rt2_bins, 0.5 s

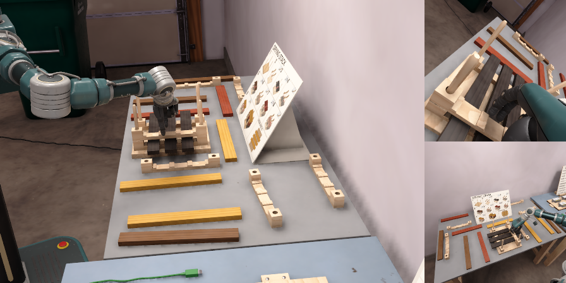R 466 -345 99, 2 1 -100, 39 92 2, 40, tips 15 19 124, 24 74 125, 6 74 126, -10 41 60, -22 40 54. Base. Camera -36 -1748 796, 39 80 -46, 89 -45 -5

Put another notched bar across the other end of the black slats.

0 124 51 104 128 131 130 148 128 129 128 128 128 128 128 128 128 128 128 129 128 128 130 128 128 128
